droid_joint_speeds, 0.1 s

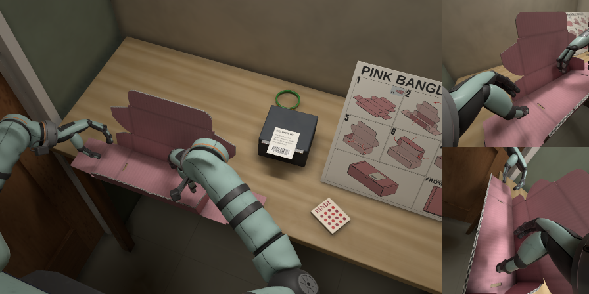R joints 54 39 -44 103 80 -78 24, 504 -49 828, -1 0 -100, 53 85 0, 68, tips 13 -1 105, 18 79 105, 3 80 105. L joints 18 22 2 112 78 -78 36, 501 169 835, 3 -64 -77, -97 17 -17, 32, tips 13 -17 104, 18 -62 105, 4 -61 106. Torso joints 202. Base. Camera 70 -379 1743, 49 26 -83, 40 -92 -5

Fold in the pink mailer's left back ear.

[-0.15, -0.18, 0.08, -0.17, -0.11, 0.03, -0.25, 0.17, 0.000, 0.000, 0.000, 0.000, 0.000, 0.000, 0.000, 0.000, 0.000, -0.19, -0.14, 0.22, -0.01, -0.04, 0.24, 0.18, 0.60, 0.000, 0.000, 0.000, 0.000, 0.000, 0.000, 0.000, 0.000, 0.000, -0.001, 0.000, 0.000, 0.00]
